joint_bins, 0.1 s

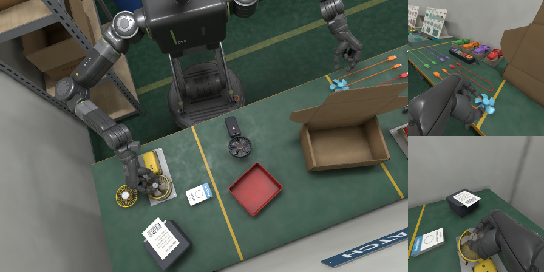R joints 77 58 -62 103 -131 56 -88, 643 -249 69, 32 55 -77, 86 -51 0, 9, tips 16 30 124, 15 62 125, 7 46 61, -10 43 55, -22 43 50. L joints 89 130 -91 128 55 -28 100, 348 549 72, 60 -30 -74, -45 -89 0, 16, tips 15 -25 124, 15 -68 126, 6 -43 75, -10 -41 66, -21 -39 59. Torso joints 151. Base. Camera 832 8 998, -34 -4 -94, 19 98 -11

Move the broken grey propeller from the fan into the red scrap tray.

128 128 128 128 128 128 128 0 128 128 128 128 128 128 128 128 128 128 128 128 128 128 128 128 128 128 128 128 128 128 41 128 128 128 128 128 128 128 128 128 128 128 128 128 128 128 128 128 128 128
